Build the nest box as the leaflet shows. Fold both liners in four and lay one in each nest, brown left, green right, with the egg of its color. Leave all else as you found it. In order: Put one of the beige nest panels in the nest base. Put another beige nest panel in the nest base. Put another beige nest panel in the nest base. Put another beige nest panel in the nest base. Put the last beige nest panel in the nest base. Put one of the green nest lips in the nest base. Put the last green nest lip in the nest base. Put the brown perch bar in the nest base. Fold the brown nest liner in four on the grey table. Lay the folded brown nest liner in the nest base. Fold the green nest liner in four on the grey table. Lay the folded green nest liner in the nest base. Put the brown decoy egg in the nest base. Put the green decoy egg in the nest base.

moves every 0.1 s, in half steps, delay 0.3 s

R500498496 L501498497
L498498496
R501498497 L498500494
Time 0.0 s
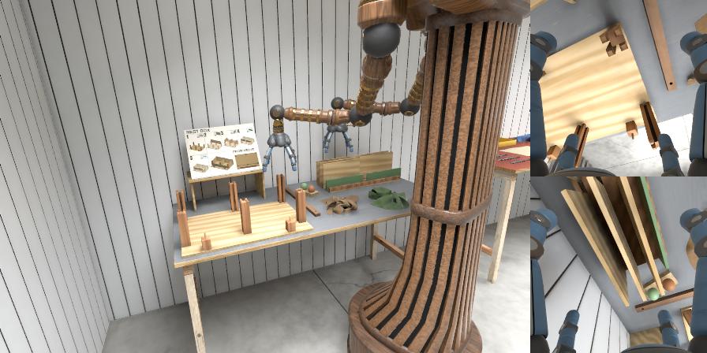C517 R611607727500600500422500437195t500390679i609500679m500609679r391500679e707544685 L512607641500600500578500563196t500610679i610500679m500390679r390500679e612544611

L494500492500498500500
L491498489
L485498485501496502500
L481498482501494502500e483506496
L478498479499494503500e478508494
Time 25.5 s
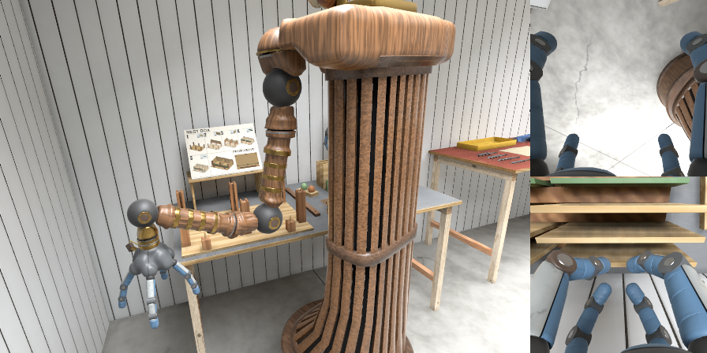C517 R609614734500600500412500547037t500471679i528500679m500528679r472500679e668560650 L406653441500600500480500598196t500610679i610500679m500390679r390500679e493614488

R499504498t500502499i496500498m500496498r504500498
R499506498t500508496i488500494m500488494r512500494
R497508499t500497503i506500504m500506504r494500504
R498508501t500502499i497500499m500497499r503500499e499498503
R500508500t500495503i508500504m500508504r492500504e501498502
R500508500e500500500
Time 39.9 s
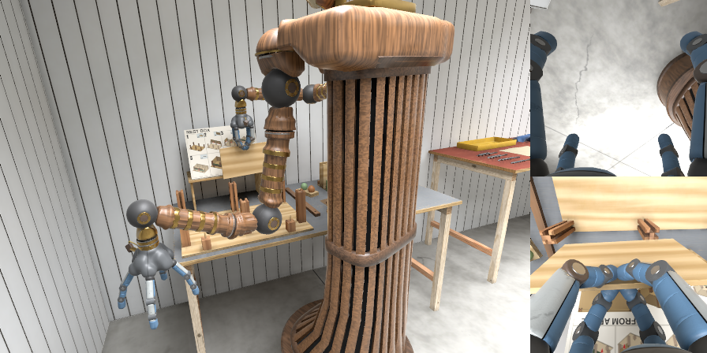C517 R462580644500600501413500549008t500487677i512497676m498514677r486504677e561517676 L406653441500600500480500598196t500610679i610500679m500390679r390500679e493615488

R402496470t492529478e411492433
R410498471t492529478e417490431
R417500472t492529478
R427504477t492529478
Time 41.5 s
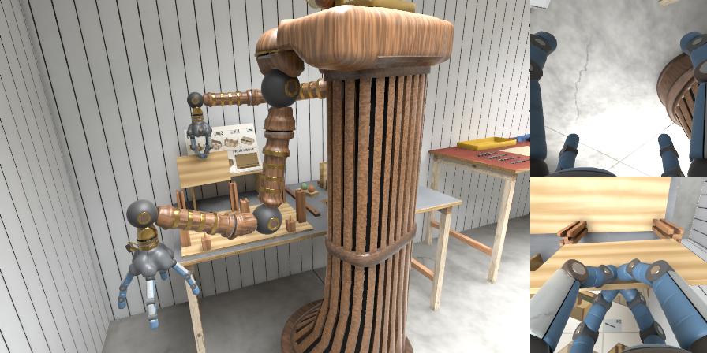C517 R410584628499600502413498549008t500487677i512497676m498514677r486504677e516515639 L406653441500600500480500598196t500610679i610500679m500390679r390500679e493615488

Rt492529477
Rt492529477
R506494500t492529477
Rt492529477
Rt492529477
Rt492529477
Rt492529477
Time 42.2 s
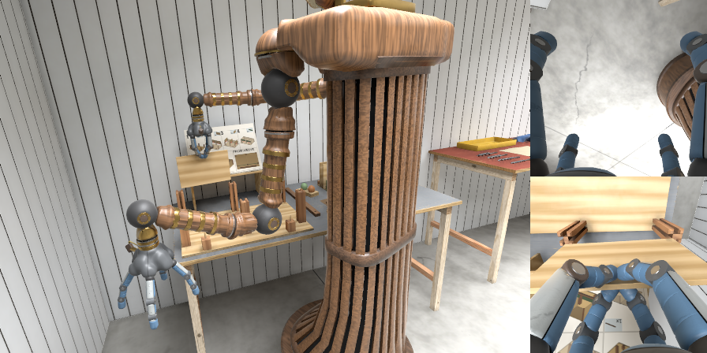C517 R411584628499600502413498549008t500487677i512497676m498514677r486504677e516515639 L406653441500600500480500598196t500610679i610500679m500390679r390500679e493615488

Rt492529477
R504498498t492529477
R505498496t492529477
R505500496t492529477i468522472
R505502496498502501500t492529478
R504504494498504501500t492529478
R501504493t492529478
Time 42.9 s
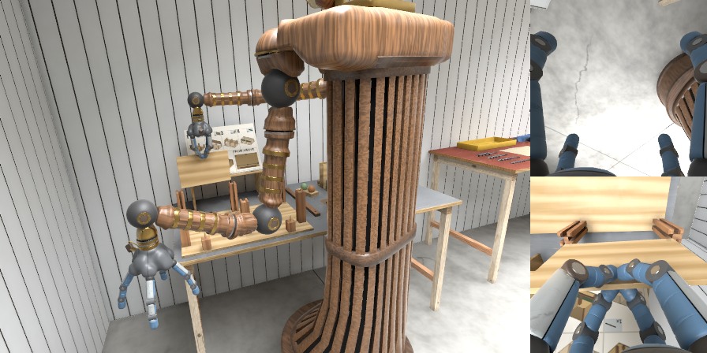C517 R411584628499600502413498549008t500487677i512497676m498514677r486504677e516515639 L406653441500600500480500598196t500610679i610500679m500390679r390500679e493615488

R501502493499502503500t492529478
R505500496t492529478e497496499
Rt492529478
R504496498t492529478
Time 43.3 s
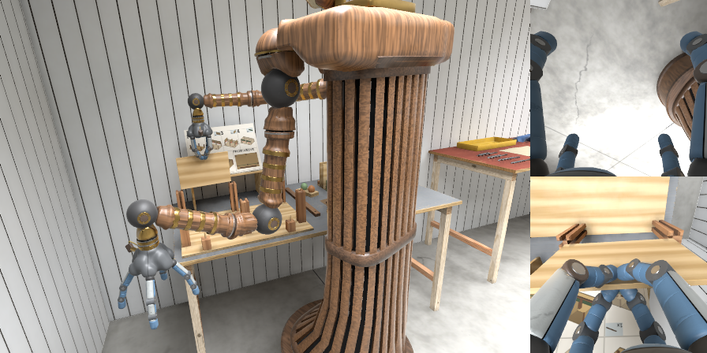C517 R410586626499600501414498550008t500487677i512497676m498514677r487504677e516516639 L406653441500600500480500598196t500610679i610500679m500390679r390500679e493615488

Rt492529478m520460465
Rt492529478
Rt492529478
Rt492529478
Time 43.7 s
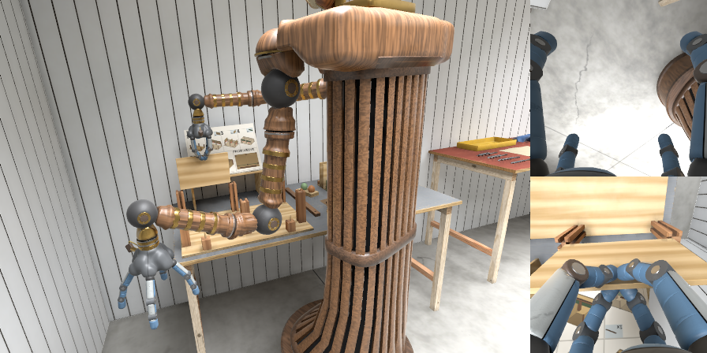C517 R411586626498600501414498551008t500487677i512497676m498514677r487504677e516515640 L406653441500600500480500598196t500610679i610500679m500390679r390500679e493615488

Rt492529478
R504498500t492529478
R504500500t492529478
R504504500t492529478
R504506500t492529478
R504506500t492529478
R504504498t492529478
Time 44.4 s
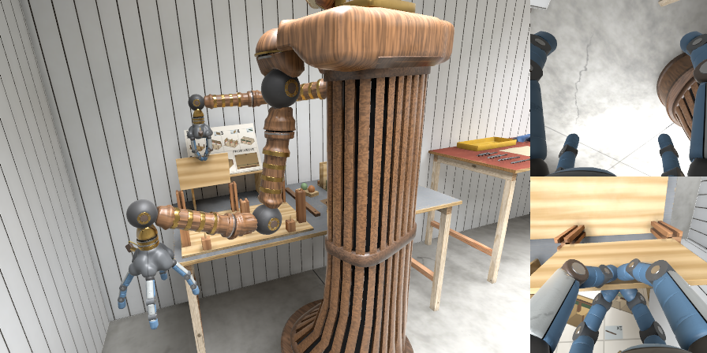C517 R411587626498600501414498551008t500487677i512497676m498514677r487504677e516516640 L406653441500600500480500598196t500610679i610500679m500390679r390500679e493615488

R504504498t492529478
R504504498t492529478
R504504498t492529478
R504506498t492529478
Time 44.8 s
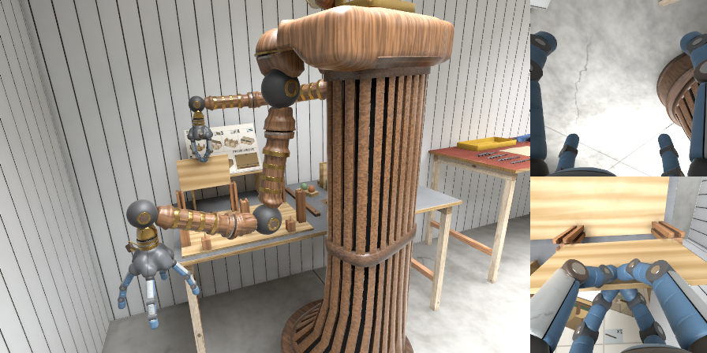C517 R411589626498600501414498551008t500487677i512497676m498514677r487504677e516517639 L406653441500600500480500598196t500610679i610500679m500390679r390500679e493615488

R504506500t492529478
R504506500t492529478
R504504498t492529478
R504504498t492529478
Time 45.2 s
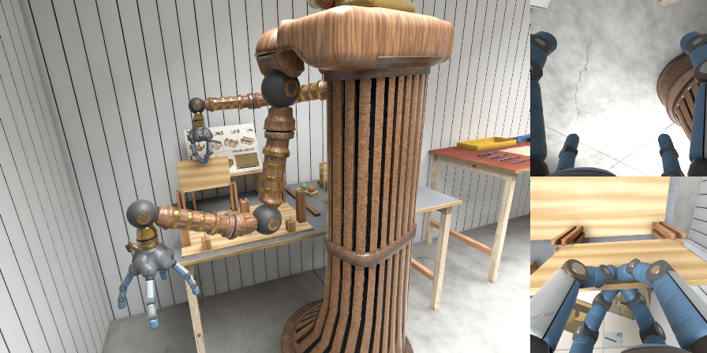C517 R411591626498600501414498551008t500487677i512497676m498514677r487504677e516518639 L406653441500600500480500598196t500610679i610500679m500390679r390500679e493615488

R504504498t492529478
R504504500t492529478
R504502500t492529478
Rt492529478
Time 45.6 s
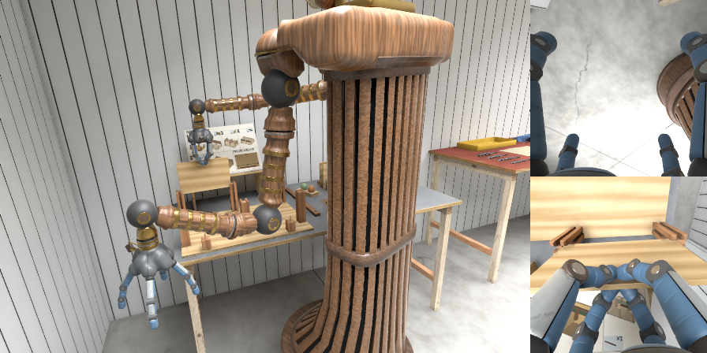C517 R411593626498600501414498551008t500487677i512497676m498514677r487504677e516519639 L406653441500600500480500598196t500610679i610500679m500390679r390500679e493615488

Rt492529478
R504496498t492529478
Rt492529478
Rt492529478
R504498500t492529478
R504502500t492529478
R504504498t492529478
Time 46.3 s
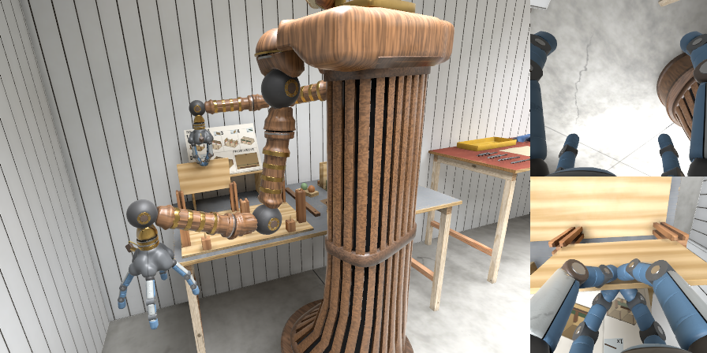C517 R411594626498600501414498551008t500487677i512497676m498514677r487504677e516520639 L406653441500600500480500598196t500610679i610500679m500390679r390500679e493615488

R504506498t492529478
R504508498t492529478
R504508500t492529478
R504508500t492529478
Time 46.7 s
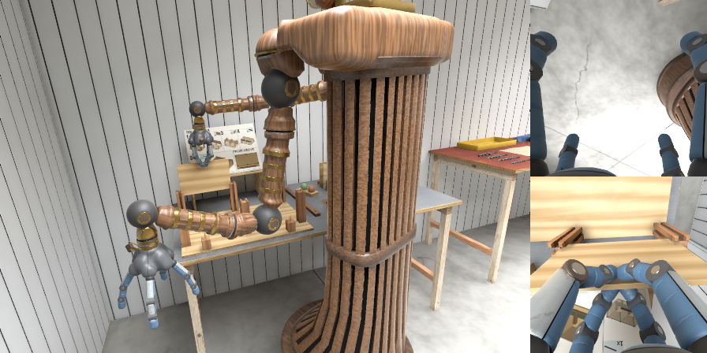C517 R411595626498600501414498551008t500487677i512497676m498514677r487504677e516520639 L406653441500600500480500598196t500610679i610500679m500390679r390500679e493615488

R504508500t492529478
R504508498t492529478
R504508498t492529478
R504508498t492529478
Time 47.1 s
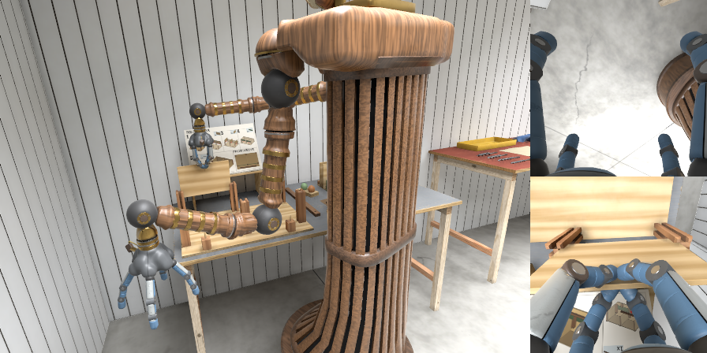C517 R411598626498600501414498551008t500487677i512497676m498514677r487504677e516522638 L406653441500600500480500598196t500610679i610500679m500390679r390500679e493615488

R504506500t492529478
R504506500t492529478
R504506500t492529478
R504508498t492529478
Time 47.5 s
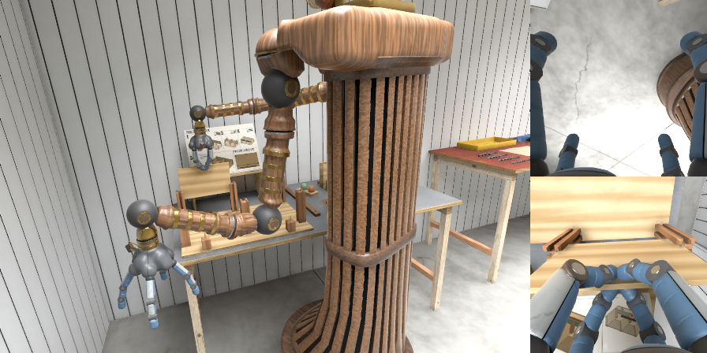C517 R411601626498600501414498551008t500487677i512497676m498514677r486504677e516523638 L406653441500600500480500598196t500610679i610500679m500390679r390500679e493615488

R504508498t492529478
R504508498t492529478
R504506500t492529478
R504508498t492529478e491496489
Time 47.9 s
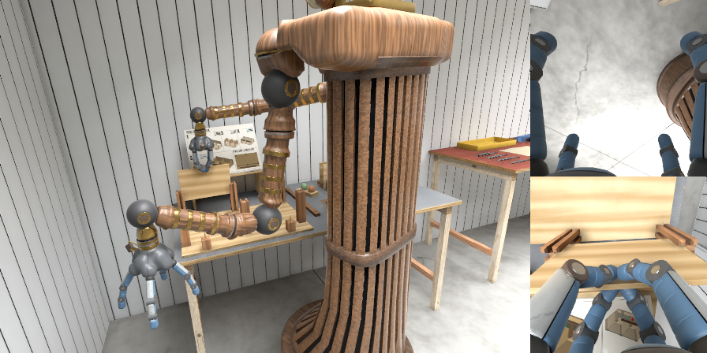C517 R411603626498600501414498551008t500487677i512497676m498514677r487504677e516525637 L406653441500600500480500598196t500610679i610500679m500390679r390500679e493615488

R504508498t492529478e491496489
R504506498t492529478e493504490
R504508500t492529478
R504508500t492529478
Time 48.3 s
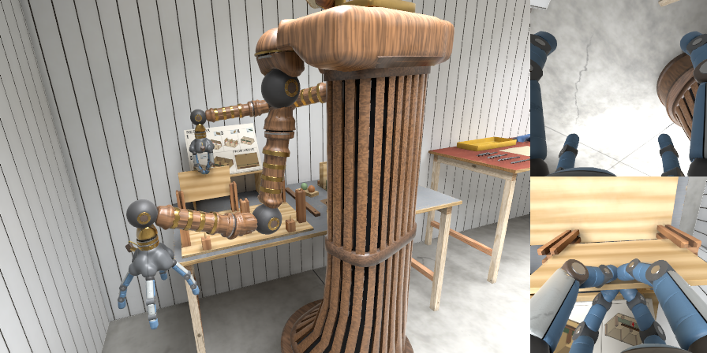C517 R411606626498600501414498551008t500487677i512497676m498514677r487504677e516525637 L406653441500600500480500598196t500610679i610500679m500390679r390500679e493615488

R504508498t492529478
R504506498t492529478
R504506500t492529478
R504506500t492529478
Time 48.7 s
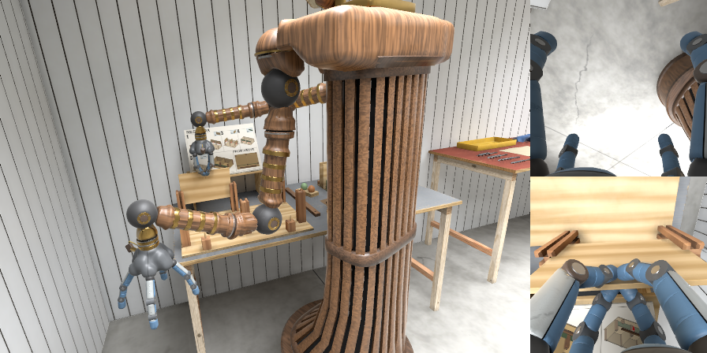C517 R411608626498600500414498551008t500487677i512497676m498514677r486504677e516526637 L406653441500600500480500598196t500610679i610500679m500390679r390500679e493615488

R504508498t492529478
R504508498t492529478i467522472m520460464
R504508498t492529478
R504506498t492529478
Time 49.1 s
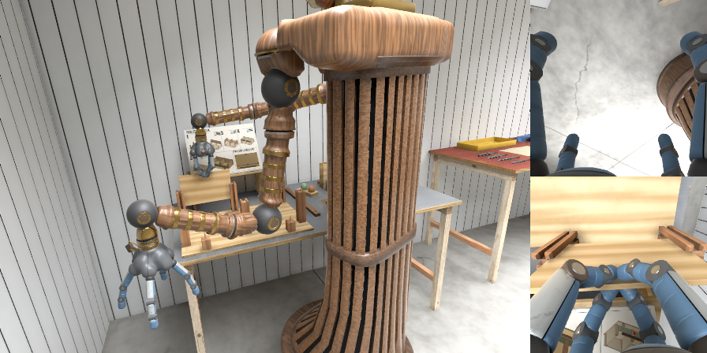C517 R411610626498600501414498551008t500487677i512497676m498514677r487504677e516527636 L406653441500600500480500598196t500610679i610500679m500390679r390500679e493615488

R504506498t492529478
R504508498t492529478
R504508498t492529478
R504508498t492529478
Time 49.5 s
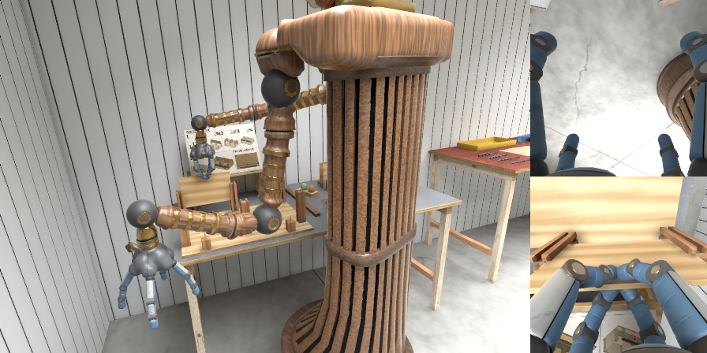C517 R411613626498600501414498551008t500487677i512497676m498514677r487504677e516529635 L406653441500600500480500598196t500610679i610500679m500390679r390500679e493615488

R504508500t492529478
R504506500t492529478
R504506498t492529478
R504508498t492529478
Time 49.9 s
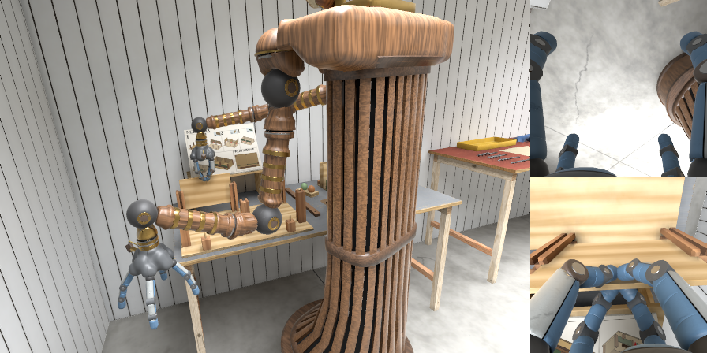C517 R411615626498600501414498551008t500487677i512497676m498514677r486504677e516530635 L406653441500600500480500598196t500610679i610500679m500390679r390500679e493615488

R504508500t492529478
R504508500t492529478
R504508498t492529478
R504508498t492529478
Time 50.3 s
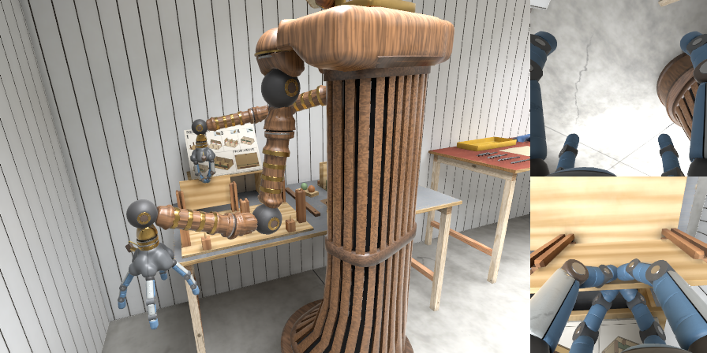C517 R411618626498600501414498551008t500487677i512497676m498514677r486504677e516531634 L406653441500600500480500598196t500610679i610500679m500390679r390500679e493615488

R504506498t492529478
R504506498t492529478
R504508500t492529478
R504508500t492529478
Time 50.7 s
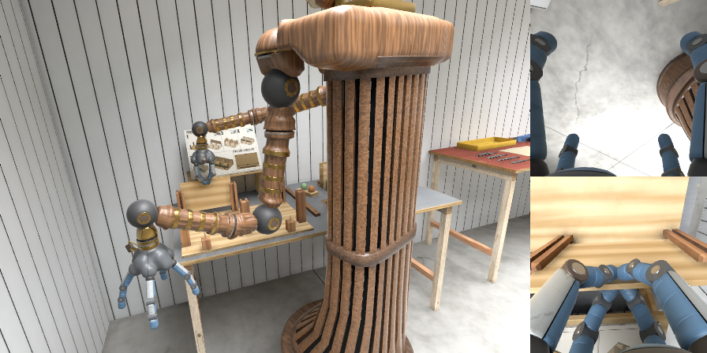C517 R411620626498600501414498551008t500487677i512497676m498514677r486504677e516533633 L406653441500600500480500598196t500610679i610500679m500390679r390500679e493615488

R504506498t492529478
R504506498t492529478
R504508498t492529478
R504508498t492529478
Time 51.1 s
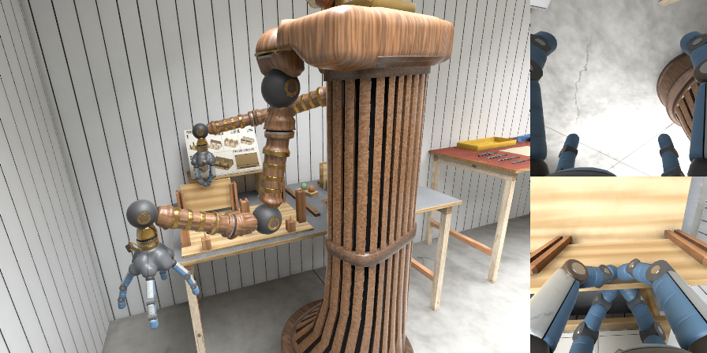C517 R411623626498600501414498551008t500487677i512497676m498514677r486504677e515534632 L406653441500600500480500598196t500610679i610500679m500390679r390500679e493615488

R504508498t492529478
R504508498t492529478
R504506498t492529478
R504506498t492529478
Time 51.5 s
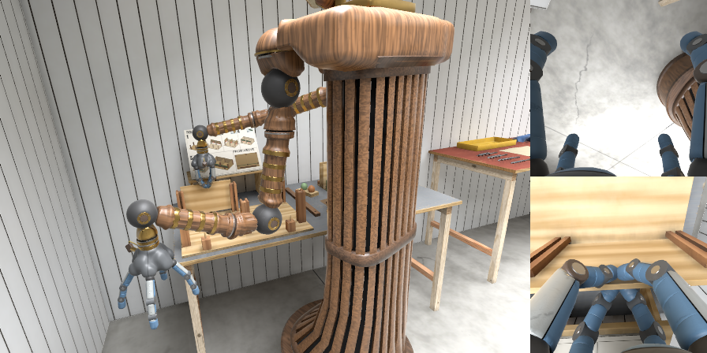C517 R411625626498600501414498551008t500487677i512497676m498514677r486504677e515535631 L406653441500600500480500598196t500610679i610500679m500390679r390500679e493615488

R504506498t492529478e490496487
R504504498t492529478
R504502498t492529478
R506502500t492529478
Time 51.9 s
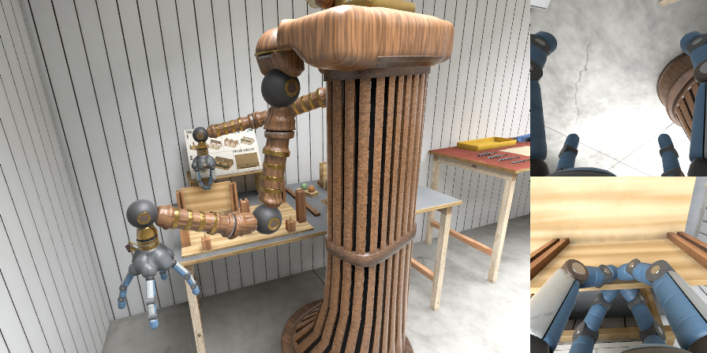C517 R411628626498600500414498551008t500487677i512497676m498514677r486504677e515536630 L406653441500600500480500598196t500610679i610500679m500390679r390500679e493615488

R506502500t492529478
R504504498t492529478
R504504498t492529478
R504502498t492529478
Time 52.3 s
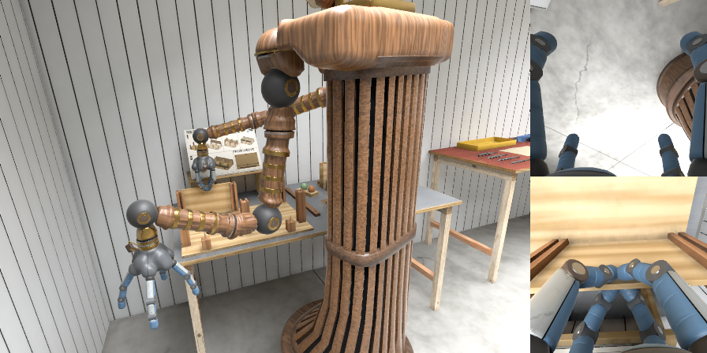C517 R411629626498600501414498551008t500487677i512497676m498514677r486504677e515536630 L406653441500600500480500598196t500610679i610500679m500390679r390500679e493615488

Rt492529478
R506504498t492529478
Rt492529478r537477468
Rt492529478
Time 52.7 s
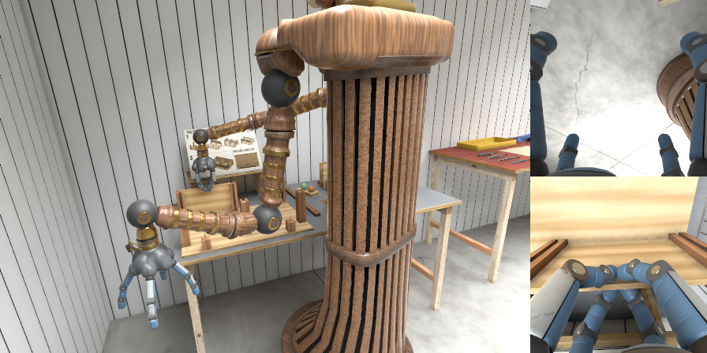C517 R411630626498600501414498551008t500487677i512497676m498514677r487504677e514536629 L406653441500600500480500598196t500610679i610500679m500390679r390500679e493615488

Rt492529478
Rt492529478
R504496498t492529478
Rt492529478
Rt492529478
Rt492529478
Rt492529478
Rt492529478
Rt492529478
Rt492529478
Rt492529478
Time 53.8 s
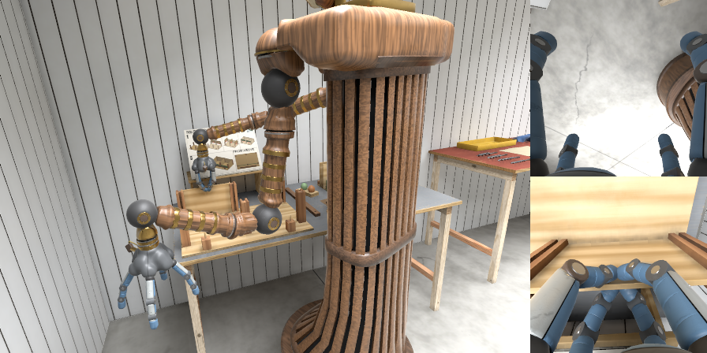C517 R410630626498600501414498551008t500487677i512497676m498514677r486504677e514536629 L406653441500600500480500598196t500610679i610500679m500390679r390500679e493615488

Rt500515490i480509486m508475482r523490484
Rt500499500i500501500m501500500r500499500
Rt500499500i502501500m501501500r499499500
Rt500498500i502502500m501502500r498499500
Ri502502499m502502499r498499499
Rt500498499i502501500m502502499r498499499
Rt500492500i510502501m502508500r492497500
Rt500490501i512503503m502510502r490496502
Rt500493501r492496502
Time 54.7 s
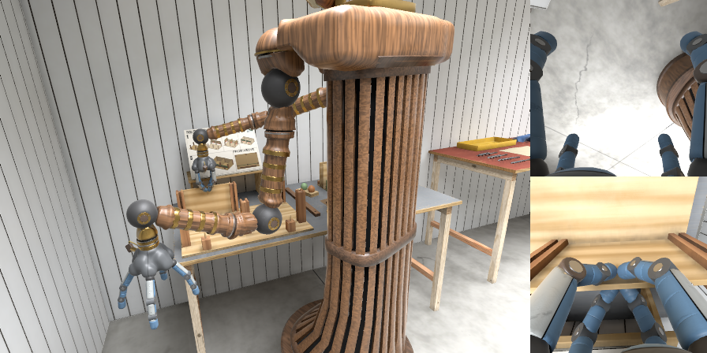C517 R410630626498600501414498551015t500483677i515497676m498518677r483505677e514536629 L406653441500600500480500598196t500610679i610500679m500390679r390500679e493615488

Rt500497501i504501501m501503501r497498501
hold
R504496500m500499500
R504488500
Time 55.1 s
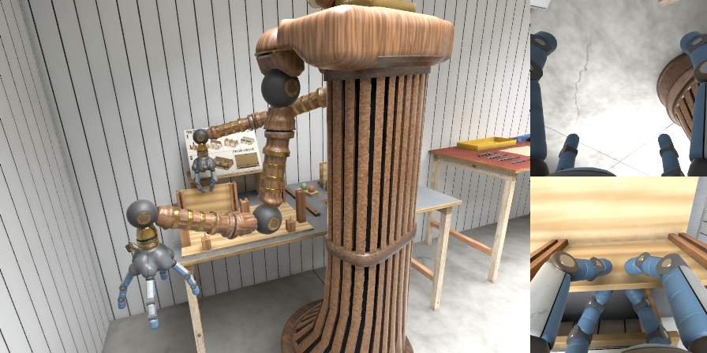C517 R411630626498600501414498551033t500474678i526500678m500527679r474500678e514536629 L406653441500600500480500598196t500610679i610500679m500390679r390500679e493615488

R504474500
R507460501
R513456501
R518452501
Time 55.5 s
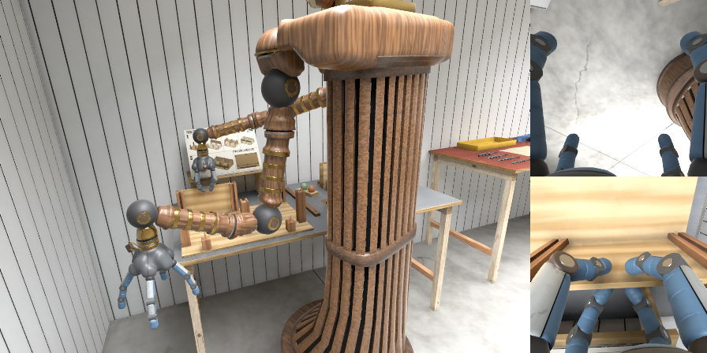C517 R411628626498600501414498551033t500473679i526500678m500527679r474500678e515536630 L406653441500600500480500598196t500610679i610500679m500390679r390500679e493615488

R522450506
R522456506
R519472503
R512484502e497488503
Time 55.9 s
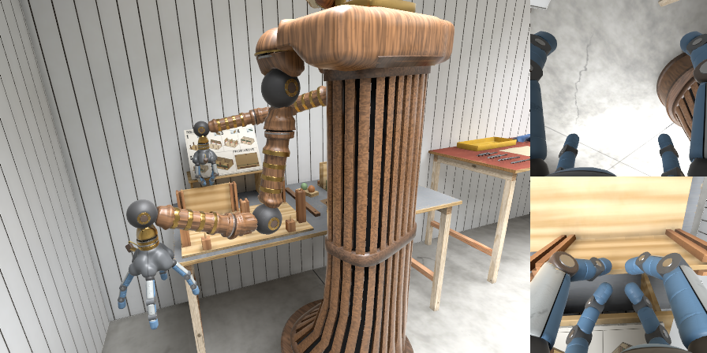C517 R413619627498600501414497551033t500473679i526500678m500526679r474500678e517533636 L406653441500600500480500598196t500610679i610500679m500390679r390500679e493615488

hold
hold
hold
hold
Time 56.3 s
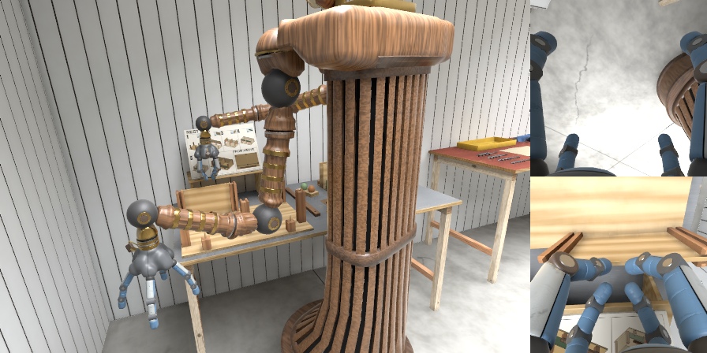C517 R416613628498600501414498551033t500473679i526500678m500526679r474500678e520530641 L406653441500600500480500598196t500610679i610500679m500390679r390500679e493615488

hold
R506498500
R509498501
R519498505
R535496511
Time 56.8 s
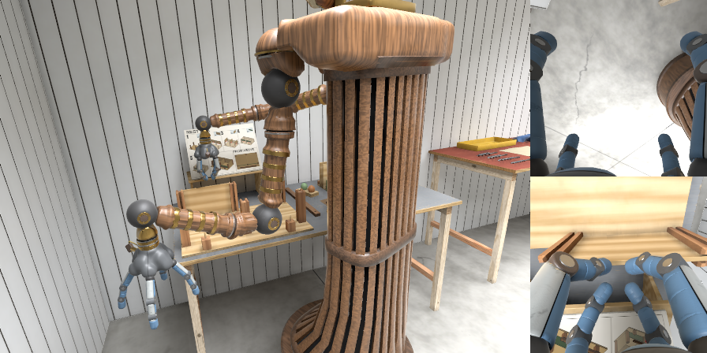C517 R416613627498600501414498551033t500473679i526500678m500526679r474500678e520530641 L406653441500600500480500598196t500610679i610500679m500390679r390500679e493615488

R555496518
R571498524
R588498528499498498500e565508561
R598498530e575504564
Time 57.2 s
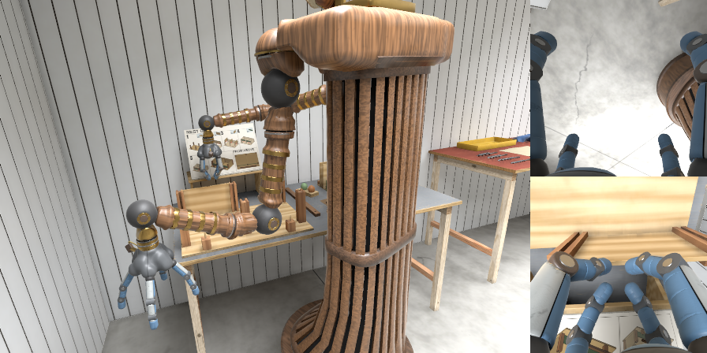C517 R421613629498600501414498551033t500473679i526500678m500526679r474500678e524531645 L406653441500600500480500598196t500610679i610500679m500390679r390500679e493615488

R605496532e583508563
R608498535e588510558
R608498535498498496500e589510551
R608498535e591506546
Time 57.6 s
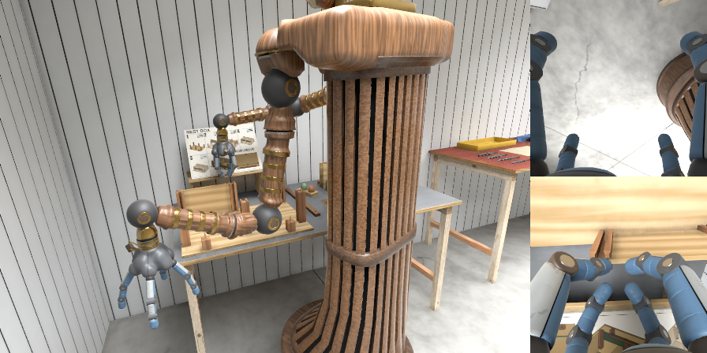C517 R440613635497600501414497550033t500473679i526500678m500526679r474500678e540532660 L406653441500600500480500598196t500610679i610500679m500390679r390500679e493615488

R610498534e593506541
R608498535e596504537
R608498535498498496500e598502532
R609498536e598502526
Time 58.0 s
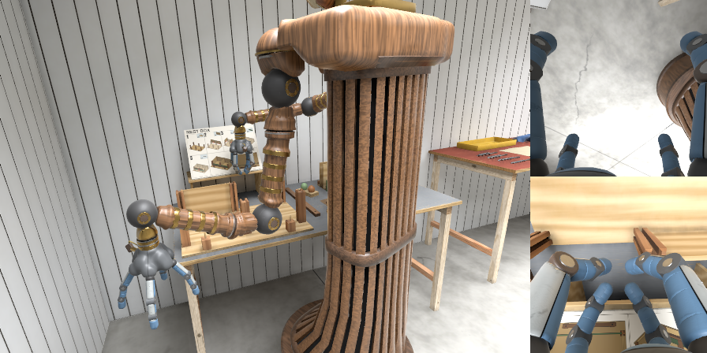C517 R463613643498600501413498549033t500473679i526500678m500526679r474500678e561534672 L406653441500600500480500598196t500610679i610500679m500390679r390500679e493615488

R609498536e603500522
R609498536499498498500e603496517
R609496536e605494512
R611498536498498496500e604494506
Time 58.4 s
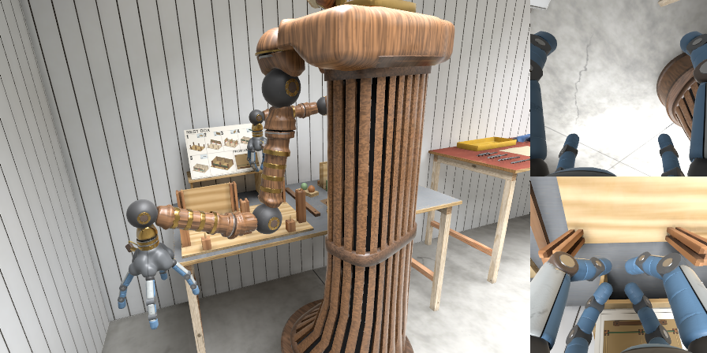C517 R489612651498600500413498548033t500473679i526500678m500526679r474500678e590535681 L406653441500600500480500598196t500610679i610500679m500390679r390500679e493615488

R608498535e602492500
R607498537e604488495
R608500539499498498500e604488489
R604498541e604486484
